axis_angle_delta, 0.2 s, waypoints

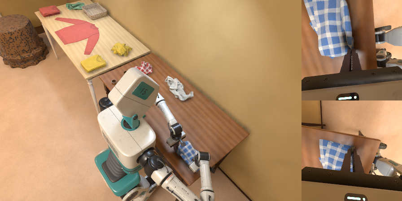R 345 -327 803, 8 8 -99, -100 0 -9, 7. L 346 -141 807, 8 -8 -99, -100 4 -9, 4. Base. Camera -229 -516 2118, 41 49 -77, 79 -61 3

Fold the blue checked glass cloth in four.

right position: -0.5 -0.1 -0.3; rotation: -0.08 1.00 0.02 0.7; gripper: 0.8
left position: -0.4 -0.1 -0.3; rotation: 0.69 -0.70 -0.17 0.7; gripper: 0.0
base: 0.0 0.0 0.0
